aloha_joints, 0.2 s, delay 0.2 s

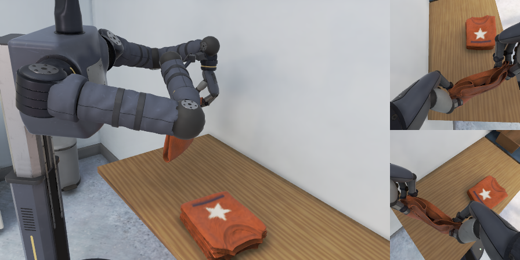R joints 79 -3 -82 107 67 -92 141, 343 185 287, -33 52 -79, 78 -32 -54, 3, tips 12 34 125, 22 50 126, 7 53 128, -12 47 122, -28 49 109. L joints 45 64 -33 115 86 -104 23, 398 309 288, -56 6 -83, -77 34 54, 2, tips 17 -33 126, 21 -50 126, 8 -49 127, -12 -47 122, -28 -49 109. Torso joints 774. Base. Camera 451 -943 769, -4 90 -43, 100 7 6
[0.793, 1.115, -0.581, 1.999, 1.495, -1.816, 0.406, 0.02, 0.017, -0.033, 0.126, 0.021, -0.050, 0.126, 0.008, -0.049, 0.127, -0.012, -0.047, 0.122, -0.028, -0.049, 0.109, 1.384, -0.047, -1.432, 1.867, 1.167, -1.614, 2.455, 0.03, 0.012, 0.034, 0.125, 0.022, 0.050, 0.126, 0.007, 0.053, 0.128, -0.012, 0.047, 0.122, -0.028, 0.049, 0.109, 0.774, 0.000, 0.000, 0.000]

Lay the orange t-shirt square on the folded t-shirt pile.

[0.792, 1.116, -0.581, 2.000, 1.497, -1.815, 0.406, 0.00, 0.019, -0.071, 0.108, 0.019, -0.032, 0.117, 0.005, -0.037, 0.120, -0.012, -0.047, 0.122, -0.027, -0.049, 0.109, 1.384, -0.048, -1.432, 1.868, 1.167, -1.615, 2.457, 0.00, 0.020, 0.071, 0.108, 0.019, 0.030, 0.117, 0.005, 0.039, 0.120, -0.012, 0.047, 0.122, -0.028, 0.049, 0.109, 0.775, 0.000, 0.000, -0.224]
